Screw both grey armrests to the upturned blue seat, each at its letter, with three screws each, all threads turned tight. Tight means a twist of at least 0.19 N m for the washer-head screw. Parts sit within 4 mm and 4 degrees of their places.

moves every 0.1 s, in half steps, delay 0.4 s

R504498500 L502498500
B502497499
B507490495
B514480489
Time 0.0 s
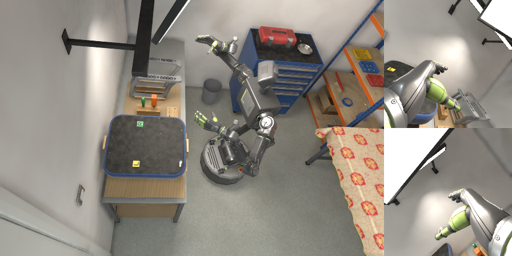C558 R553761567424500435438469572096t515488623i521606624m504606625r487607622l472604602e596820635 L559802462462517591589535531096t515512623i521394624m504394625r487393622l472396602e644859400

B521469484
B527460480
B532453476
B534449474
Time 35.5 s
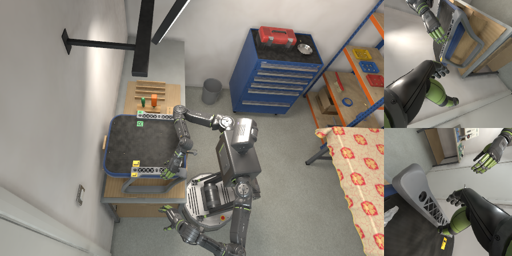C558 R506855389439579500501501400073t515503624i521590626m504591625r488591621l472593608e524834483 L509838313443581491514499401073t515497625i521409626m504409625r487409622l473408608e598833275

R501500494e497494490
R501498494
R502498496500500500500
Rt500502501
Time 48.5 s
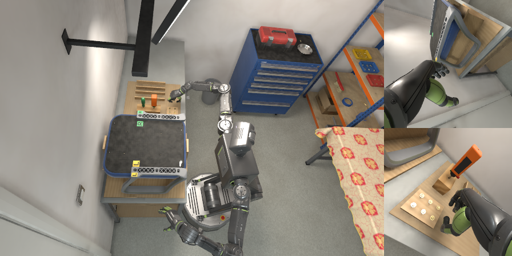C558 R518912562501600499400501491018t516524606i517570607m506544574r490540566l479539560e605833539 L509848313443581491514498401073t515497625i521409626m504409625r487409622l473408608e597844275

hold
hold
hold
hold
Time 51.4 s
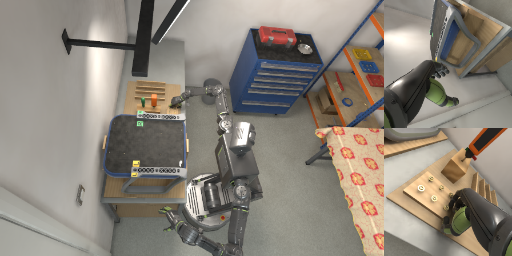C558 R522933564500600500400500491017t517524606i517569607m506544574r490540566l479539560e596839539 L509848313443581491514499401073t515497625i521409626m504409625r487409622l473408608e597844275

R502500498i499502502
R502482496
R501462494
R497458486i500500499
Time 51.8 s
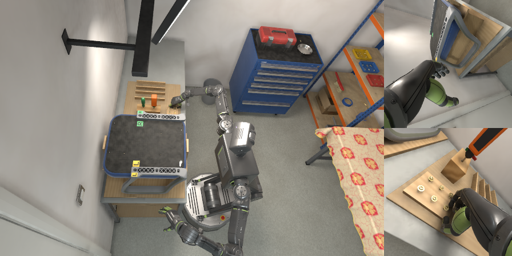C558 R521933564500600500400500491017t517524606i517568607m506544574r490540566l479539560e596839539 L509848313443581491514499401073t515497625i521409626m504409625r487409622l473408608e597844275

R494466477t499500500
R493480483
R499492494
hold
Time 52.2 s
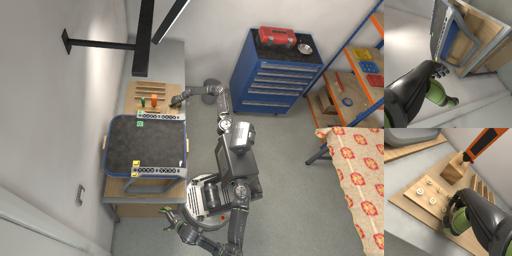C558 R521928563500600500400500491017t517525606i517570609m506544574r490540566l479539560e598838540 L509848314443581491514498401073t515497625i521409626m504409625r487409622l473408608e597844275

Rt501505500i501495500
hold
Ri501495500
hold
Rt500501500
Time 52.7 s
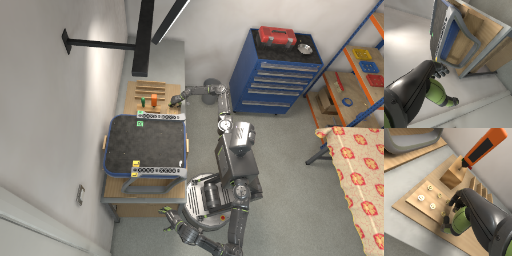C558 R520925561500600500400500491017t517525606i517570608m506544574r490540566l479539560e601836540 L509848313443581491514499401073t515497625i521409626m504409625r487409622l473408608e597844275

Rt500498499i500497499
Rt500503498i501493497m500500498r500500498l500500498
Rt500501499i500498499m500500499r500500499l500500499
Rt500501501i499502501m500500501r500500501l500499500
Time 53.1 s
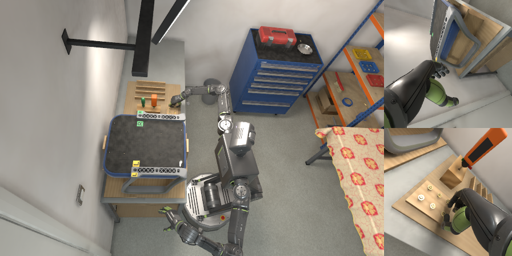C558 R520925561500600500400500491009t518530607i518564608m506544574r490540566l479539560e601836540 L509848313443581491514499401073t515497625i521409626m504409625r487409622l473408608e597844275

Rr500500501l500500501
Rm500500501
Ri500501500
hold
hold
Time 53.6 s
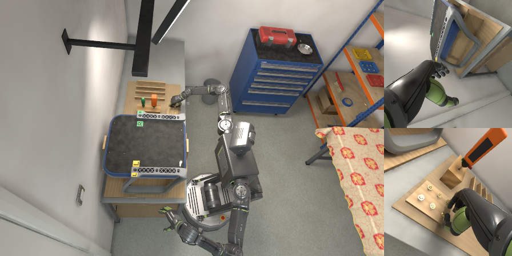C558 R520925561500600500400500491006t518531606i518561607m506544573r490540565l479539559e601836540 L509848313443581491514499401073t515497625i521409626m504409625r487409622l473408608e597844275

hold
R500506498
R500516498
R498518498
R500518500
hold
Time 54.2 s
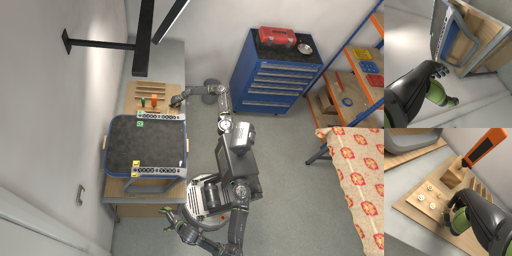C558 R520925561500600500400500491008t517531607i518564608m506544575r490540566l479539560e601836540 L509848313443581491514499401073t515497625i521409626m504409625r487409622l473408608e597844275

hold
hold
R502498498t500505500i500495500
hold
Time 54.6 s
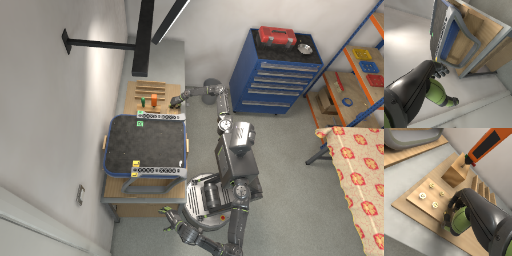C558 R520929561500600500400500491008t517531607i518564608m506544575r490540566l479539560e598837540 L509848313443581491514499401073t515497625i521409626m504409625r487409622l473408608e597844275

Ri501495500
Ri501495500
Ri501495500
Rt500498500i500495500
Rt500499499i500499499
